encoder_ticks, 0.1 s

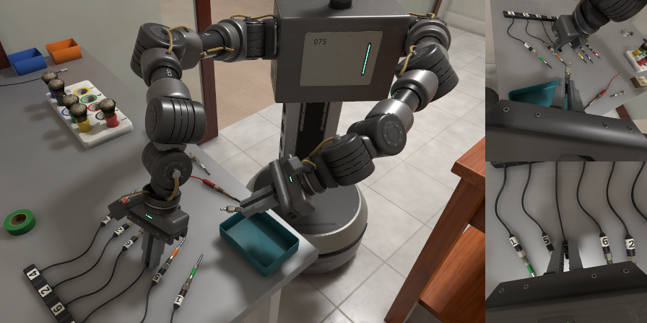R joints 112 36 -120 63 -72 2 153, 694 -476 18, 33 -24 -91, -59 -81 0, 10. L joints 104 -20 -129 36 7 42 -48, 638 -284 97, 3 -84 -54, -98 -14 17, 7. Torso joints 498. Camera 1113 -308 645, -74 2 -67, 3 100 0
3326,2460,682,2770,1232,2074,3784,10,3232,1815,584,2459,2133,2529,1498,7,498

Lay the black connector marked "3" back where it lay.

3320,2472,703,2791,1228,2043,3792,28,3233,1816,584,2460,2133,2528,1498,0,498
